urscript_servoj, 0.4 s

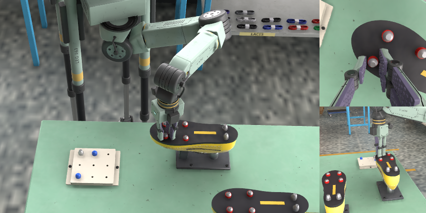R joints -62 112 71 107 62 100 121, 654 18 156, 0 0 -100, -13 99 0, 21. Torso joints 555. Base. Camera 1589 -390 1460, -61 25 -76, 34 94 4
servoj([-1.0781, 1.9619, 1.2362, 1.8643, 1.0893, 1.7524, 2.1149])
rq_move(210)
set_torso([0.555])
set_base([0.000, 0.000, 0.0000])

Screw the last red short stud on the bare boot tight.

servoj([-1.0927, 2.0063, 1.2626, 1.8609, 1.0611, 1.7158, 1.2469])
set_base([0.000, 0.000, -0.0001])
